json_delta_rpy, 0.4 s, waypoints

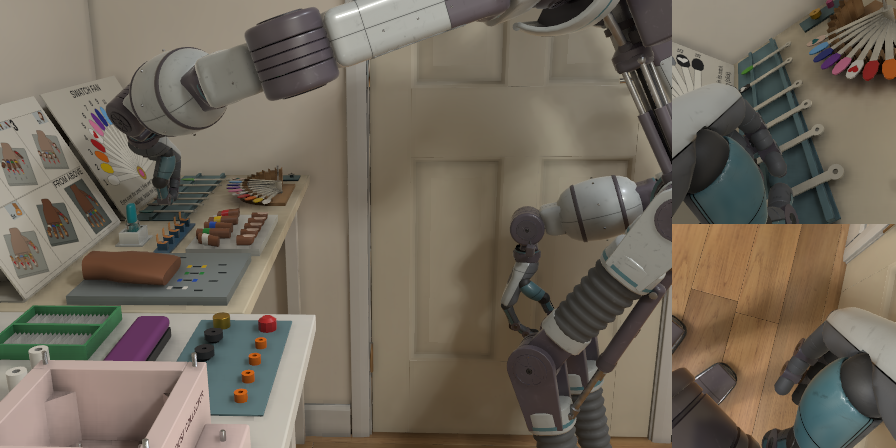R 166 -155 446, -62 -13 -77, 75 17 -63, 37, tips 21 29 153, 30 87 155, 6 87 154. L 786 436 810, 2 -3 -100, -58 81 -3, 0, tips 24 -43 133, 27 -73 135, 9 -54 93. Base. Camera -383 1488 1204, 55 -79 -28, -82 -57 -2

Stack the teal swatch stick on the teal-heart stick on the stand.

{"right": {"position": {"x": -0.1, "y": -0.1, "z": -0.1}, "thumb": {"thumb_x": 0.2, "thumb_y": 0.0, "thumb_z": 0.0}, "index": {"index_x": 0.0, "index_y": 0.0, "index_z": -0.7}, "middle": {"middle_x": 0.0, "middle_y": 0.1, "middle_z": 0.0}}, "left": {"position": {"x": 0.6, "y": 0.1, "z": -11.9}, "rotation": {"roll": 0.5, "pitch": -0.2, "yaw": 0.0}, "thumb": {"thumb_x": 0.1, "thumb_y": 0.0, "thumb_z": 0.0}, "index": {"index_x": 0.0, "index_y": 0.0, "index_z": -0.1}, "middle": {"middle_x": 0.0, "middle_y": -0.1, "middle_z": -0.6}}}
